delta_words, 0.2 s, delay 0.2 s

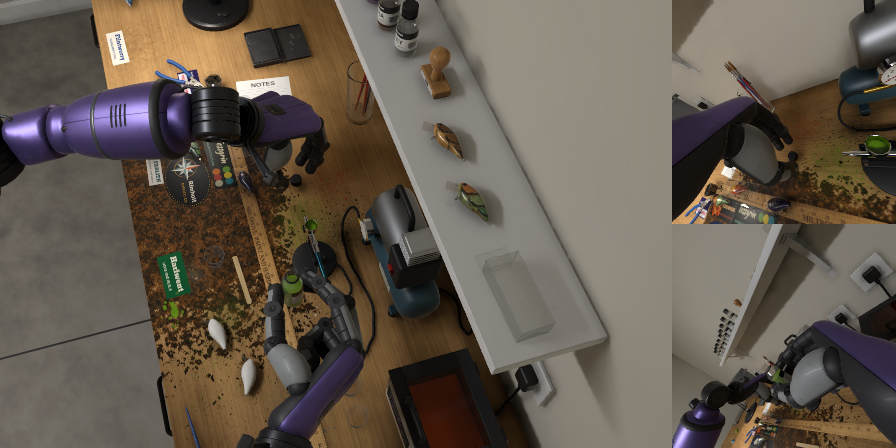R -52 1121 534, -36 0 93, 93 0 36, 26, tips 26 54 217, 41 106 220, 11 106 219, -17 75 98, -39 73 89. L -71 1315 908, 0 100 0, -69 0 -73, 42, tips 26 -48 218, 42 -116 219, 11 -116 219, -18 -70 116, -38 -68 105. Camera 1366, 1 86 51, 100 -1 0

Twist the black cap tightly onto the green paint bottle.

R right 0 close 15t503530491i498485495m500488495r500500500l501500500 L down 10 away 2t500500500i500500500r500500500l500500500
